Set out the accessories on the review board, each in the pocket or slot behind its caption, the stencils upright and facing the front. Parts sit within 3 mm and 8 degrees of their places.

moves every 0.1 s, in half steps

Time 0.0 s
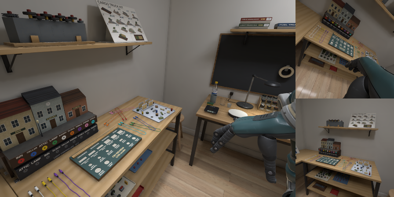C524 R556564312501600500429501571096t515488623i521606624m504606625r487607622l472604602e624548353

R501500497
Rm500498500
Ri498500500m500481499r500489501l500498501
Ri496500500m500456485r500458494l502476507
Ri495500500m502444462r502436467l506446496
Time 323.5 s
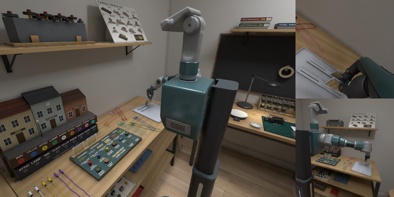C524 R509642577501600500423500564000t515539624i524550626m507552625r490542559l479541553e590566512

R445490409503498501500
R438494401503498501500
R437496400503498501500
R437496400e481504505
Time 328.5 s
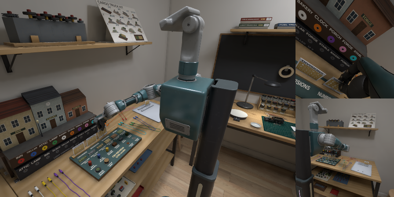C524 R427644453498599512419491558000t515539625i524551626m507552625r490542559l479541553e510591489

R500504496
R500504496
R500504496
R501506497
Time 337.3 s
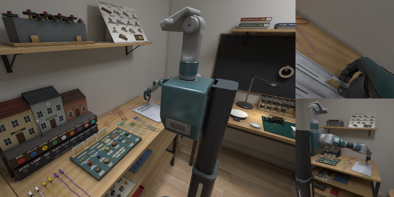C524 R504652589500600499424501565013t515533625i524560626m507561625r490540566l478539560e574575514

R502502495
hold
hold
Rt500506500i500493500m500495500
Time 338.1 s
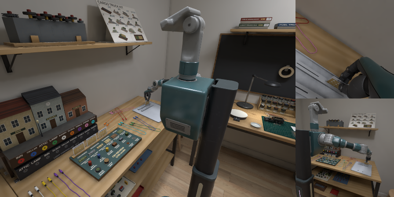C524 R504652589500600500424500565000t515539625i524553626m507554626r490540566l478539560e574575514

Rt500503499m499499499
Rt501507497i499496498m499499498r500500498l501500498
Rr500500497
Rt501508497i499494498m500497499l501501497
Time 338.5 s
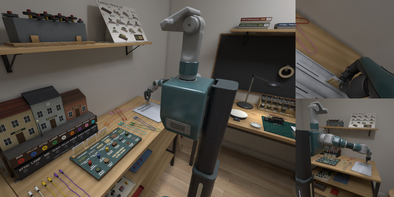C524 R504652589500600500424500565000t515540624i524552626m506554625r490540564l479539558e574575514

R500496496r500500497
R500490496r500500497l501500498
R500482496l500500498
R501472497t500508498r500500497l500500498
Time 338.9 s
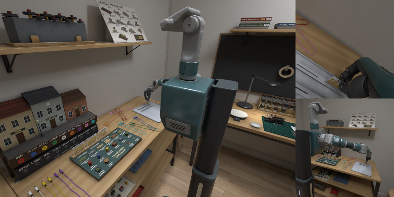C524 R504650589500600500424500565000t515540624i524552626m506553625r490540561l479540555e574574514

R500468496
R500470496r500501498l500501498
R500480496
hold
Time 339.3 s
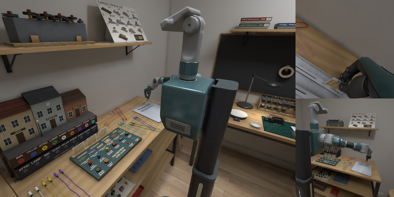C524 R504646589500600500424500565000t515540625i524551626m506553625r490541559l478541553e576572515

R500496496
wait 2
R500488494
R496478489
R484474468
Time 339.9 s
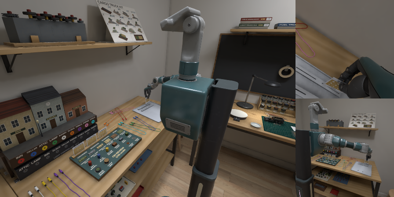C524 R504644588500600500424500565000t515540625i524551626m506553625r490541559l478541553e577571515

R473478444502500499500e521478499
R459484419
R452490405503500501500
R445494397
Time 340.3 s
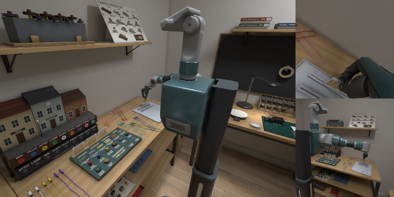C524 R496641575500600501424499565000t515540625i524551626m506553625r490541558l478541553e582567514

R444494395502498499500
R445494392502498499500
R445494392
R446494394
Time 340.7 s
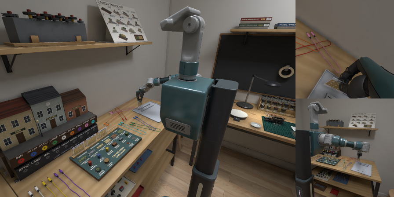C524 R485639555500600503423498564000t515540625i524551626m506553625r490541558l478541553e581568514

R444494395502500499500e470506505
R444496395t502508497r500501499e463508505
R444494395503500501500e459510504
R446496394
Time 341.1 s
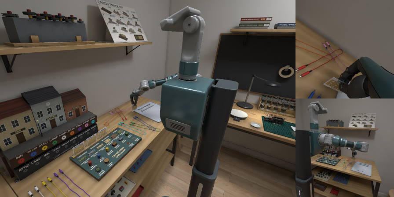C524 R473638535500600505423497564000t515540625i524551626m506553625r490542558l478541553e574570515

R446496394502498499500
R446496394502498499500
R444494395
R444494395e425520494
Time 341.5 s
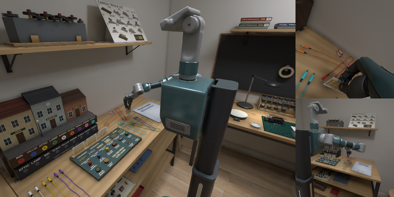C524 R462638514499600506423496564000t515540624i524551626m506553625r490542558l478541553e562575515

R444494395502498499500e419518489
R446494394e415518484
R446494394503500501500e413522477
R447496398503500501500e413522472
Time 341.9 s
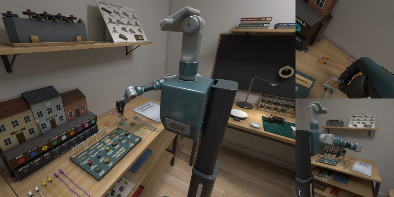C524 R451637493499600507423495563000t515540624i524551626m506553625r490542558l478541553e545578512

R449496402e414518468
R455498412502498499500
R461500423
R474512446
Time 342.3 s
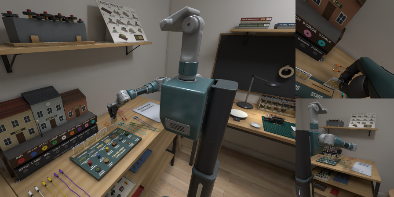C524 R441636475499600508422494562000t515540624i524551626m506553625r490542558l478541553e529582506

R485524465
R494526485
R498520494
hold
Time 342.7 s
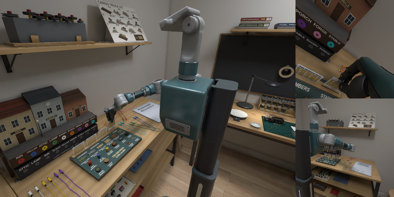C524 R439641471499600508422495563000t515540624i524551626m506553625r490542558l478541553e526585503

R501502497
hold
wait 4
R502500499
hold
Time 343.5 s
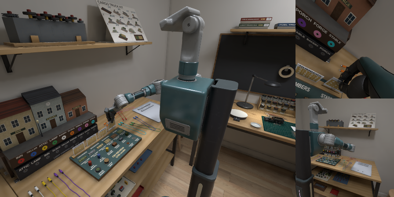C524 R439641472499600508422494562000t515540624i524551626m506553625r490542558l478541553e526585503

hold
hold
R501504497503500501500
R501510497504500500500
R501514497504500500500
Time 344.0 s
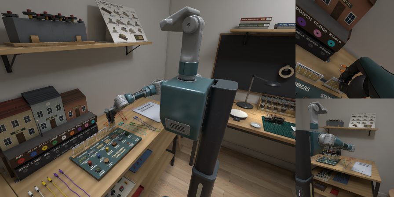C524 R439642472499600509422493562000t515540624i524551626m506553625r490542558l478541553e526586503

R501512497
R501510497503500501500
R501508497
R500506496
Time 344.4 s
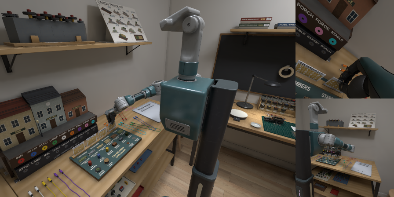C524 R439645472498599511422492562000t515540624i524551626m506553625r490542558l478541553e526587502

R500504496
R499504496
R499504496
R500504496
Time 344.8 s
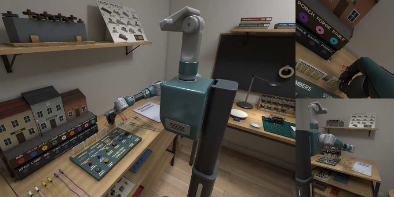C524 R439646471498599511422492562000t515540624i524551626m506553625r490542558l478541553e526588502

R501504497
hold
hold
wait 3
R502502499497500503500
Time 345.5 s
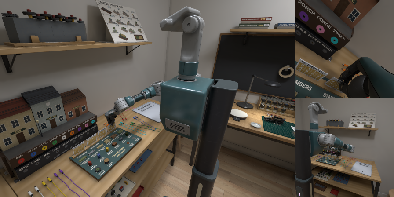C524 R439646471498599511422492562000t515540624i524551626m506553625r490542558l478541553e526588502

R505504502493500505500
R506504504491500505500
R503502503493500505500
R502502499
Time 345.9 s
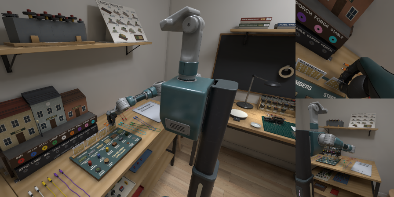C524 R439647472495600506422493563000t515540624i524551626m506553625r490542558l478541553e529589503

hold
hold
Rt501506498i499496499
Rt500502500i500499500m500499500
Rt500499500i500501500m500501500
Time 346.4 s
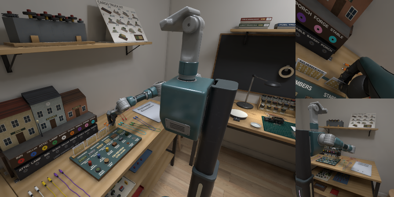C524 R439647472495600505422492563000t515539625i525551626m506554625r490542558l478541553e530589503

Rt500499500i500502500m500502500
Rt500498500i500502500m500502500
Rt500498500i500503500m500503500
Rt500495500i500508500m500505500r500500501l500500501
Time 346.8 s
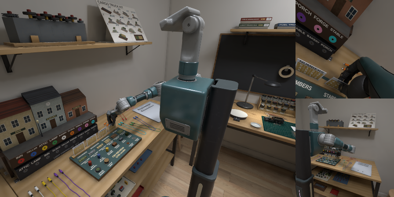C524 R439648472495600505422492563002t515537625i525553626m506556626r490542558l478541553e530589503

Rr500499504l501498503
Ri499505500
Rr500500504l501498503
Rr499501503l500500502
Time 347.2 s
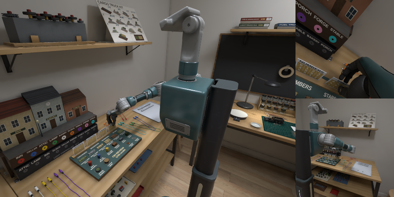C524 R439648472495600505422492563012t515533625i524560626m506560625r490541562l479539556e530589503

Rr500500502l500500502
Rr500500502
Rl500500502
Rr500500502
Rr500499501
R499494498r500499501e496492501
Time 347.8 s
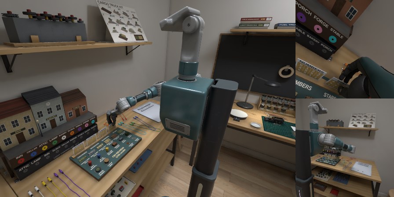C524 R439648472495600505422492563012t515533625i523560626m506560625r490541565l479539559e530589503

R499486498r500499501e495486504
R500468496
R504450494499498498500
R509434490499490498500
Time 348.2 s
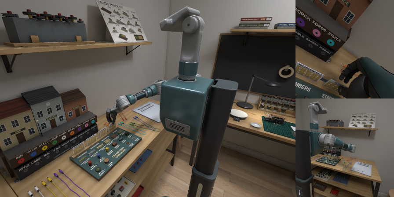C524 R439642472495600505422493562012t515533625i523560626m506560625r490540566l479539559e529586504

R516430486501476497500
R524434478500466496500t500495500i500505500m500505500
R529440474500464496500t500490500i500510500m500510500
R530446472499464496500t500485500i500515500m500515500e530460523
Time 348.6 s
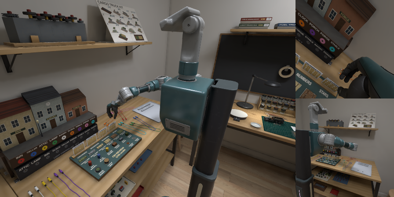C524 R443629469496600505411494546020t515529625i523564626m506564625r490540566l479539559e533579508

R532452471499462496500t500485500i500515500m500515500
R534452470499462496500
R533452469499462496500
R533452469499462496500
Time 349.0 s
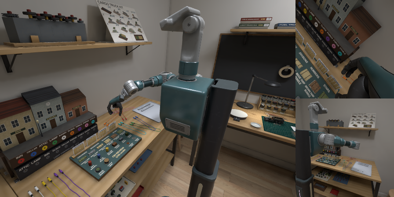C524 R450619463497600503402497521049t515515625i523579626m506579625r490540566l479539559e539572512

R531454469499464496500
R530458472499468496500
R527464475497472499500
R522472479497476499500
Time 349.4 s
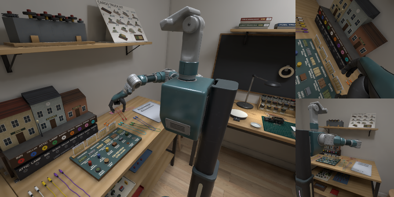C524 R456611458499600502400499498050t515515625i523579626m506579625r490540566l479539559e543567514

R517476483499480498500
R512482487499486498500
R507488491499492498500
R504494494500496500500
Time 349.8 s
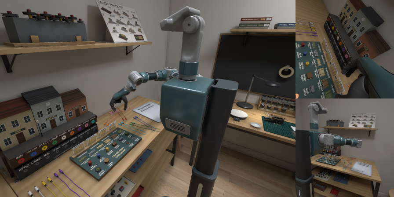C524 R458607456499600501401499488050t515515625i523579626m506579625r490540566l479539559e545565515

R502498495500498500500
hold
R501500497
hold
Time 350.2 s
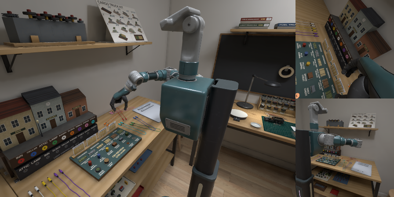C524 R459607456499600501401499487050t515515625i523579626m506579625r490540566l479539559e545565515

hold
hold
hold
hold
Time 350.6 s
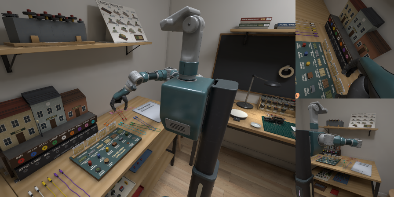C524 R459607456499600501401499487050t515515625i523579626m506579625r490540566l479539559e545565515

done
